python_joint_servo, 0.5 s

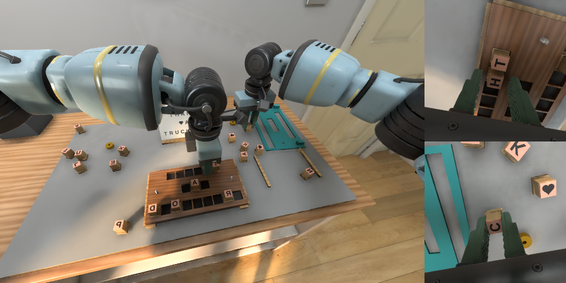R joints 125 20 -90 68 92 -91 -145, 628 -125 870, 0 1 -100, -24 97 1, 17. L joints 136 15 -101 101 -78 82 5, 461 15 874, -1 1 -100, -98 -20 1, 34. Torso joints 321. Base. Head 0 47. Camera 221 0 1221, 68 0 -73, 0 -100 0
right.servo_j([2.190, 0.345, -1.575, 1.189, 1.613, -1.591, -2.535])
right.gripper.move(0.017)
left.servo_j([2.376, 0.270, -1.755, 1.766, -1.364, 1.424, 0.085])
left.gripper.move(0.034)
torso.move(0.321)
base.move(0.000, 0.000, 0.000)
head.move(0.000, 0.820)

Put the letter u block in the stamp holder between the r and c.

right.servo_j([2.251, 0.389, -1.540, 1.468, 1.672, -1.645, -1.902])
right.gripper.move(0.000)
left.servo_j([2.436, 0.465, -1.752, 1.858, -1.328, 1.466, -0.006])
head.move(-0.002, 0.820)
